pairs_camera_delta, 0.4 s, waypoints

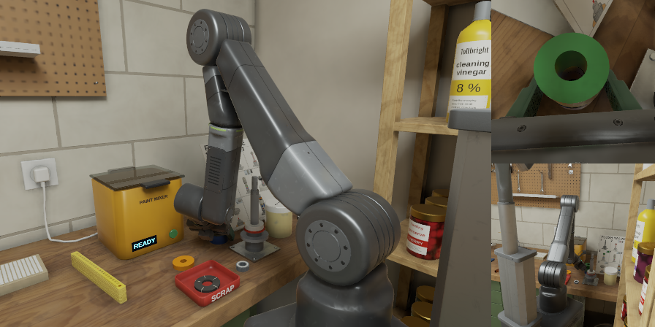R -80 211 900, 19 54 82, 96 6 -26, 71. Base. Camera 417, 0 -98 -21

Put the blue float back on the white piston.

position x=+0 y=+0 z=+0 rotation rx=+0.0 ry=-0.1 rz=+0.0 grip=-23 | base forward=+0 left=+0 turn_left=+0.0
